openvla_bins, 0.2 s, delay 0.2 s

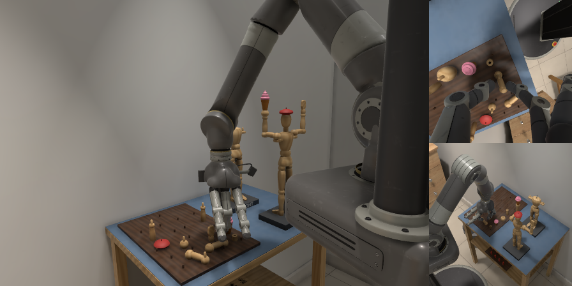R 25 222 817, 4 99 10, 19 9 -98, 21, tips 0 -23 176, 30 124 158, 0 21 178, -30 125 157. Camera 454, -3 -98 -19

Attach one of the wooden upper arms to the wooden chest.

129 135 129 128 126 128 35 128 128 128 128 128 128 128 128 128 128 128 128
